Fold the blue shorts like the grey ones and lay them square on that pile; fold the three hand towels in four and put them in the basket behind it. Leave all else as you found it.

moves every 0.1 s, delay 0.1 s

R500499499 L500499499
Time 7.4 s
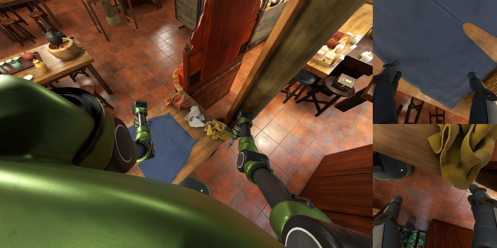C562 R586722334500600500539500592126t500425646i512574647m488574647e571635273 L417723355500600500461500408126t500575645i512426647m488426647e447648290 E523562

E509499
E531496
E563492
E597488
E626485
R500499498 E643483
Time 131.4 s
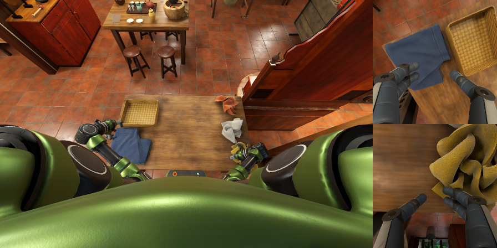C566 R593737285502600501599498513031t500475646i512524647m488524647e546650237 L389684319488598516550492586060t500539646i512462647m488462647e451651240 E500566

hold
hold
hold
R500501500
R500503500
R501505499
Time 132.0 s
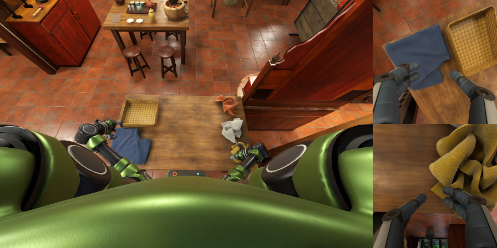C566 R593737285501600500599499513031t500475646i512524647m488524647e547650238 L389684319488598516550492586060t500539646i512462647m488462647e451651240 E500566

R501506499
R502506499
R501506499
R501506499
R501506499
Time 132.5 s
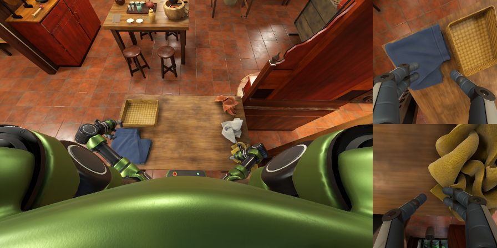C566 R594740285501600500599499513031t500475646i512524647m488524647e547651239 L389684319488598516550492586060t500539646i512462647m488462647e451651240 E500566

R502507498500500501500
R502507498
R502507499
R501506499
R500506499
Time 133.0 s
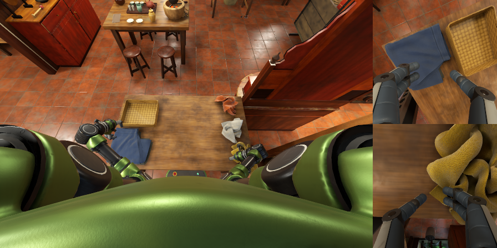C566 R594742285500600500599500513031t500475646i512523647m488524647e549651240 L389684319488598516550492586060t500539646i512462647m488462647e451651240 E500566

R500506499
R500507499
R500507499i500501500
R500499499
R500498499i500502501
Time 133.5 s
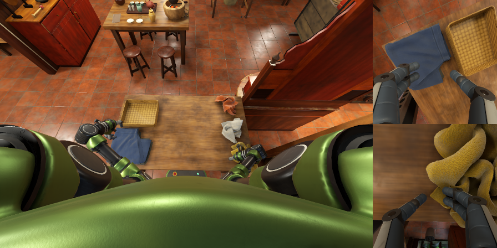C566 R595744285501600501599499513031t500475646i512523646m488523647e550651241 L389685319488598516550492586060t500539646i512462647m488462647e451651240 E500566

hold
Ri500502501
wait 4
R500502500i500503501
hold
hold
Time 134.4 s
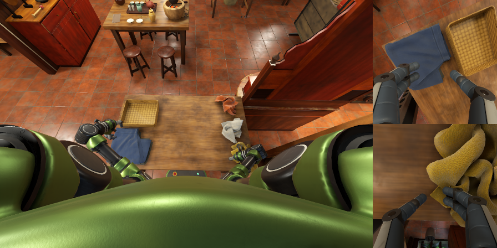C566 R594744285501600500599499513031t500475646i512523646m488524647e550651240 L389684319488598516550492586060t500539646i512462647m488462647e451651240 E500566

hold
hold
R501502499
hold
Rm500501500
Ri500504502
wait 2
Rt500505500i500496501m500495500
Ri500495500
Rt500505500i500495500m500495500
Rt500505500i500494500m500495500
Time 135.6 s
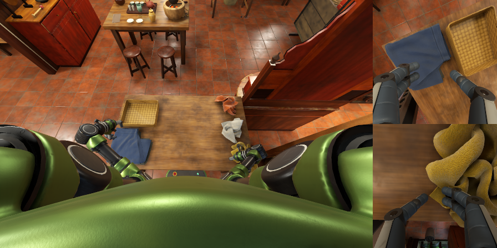C566 R595744285501600501599499513024t500479646i512521647m488520647e550651241 L389684319488598516550492586060t500539646i512462647m488462647e451651240 E500566

Rt500505500m500495500
Rt500505500i500495500m500495500
Rt500505500i500494500m500495500
Rt500505500m500495500
Rt500505500i500495500m500495500
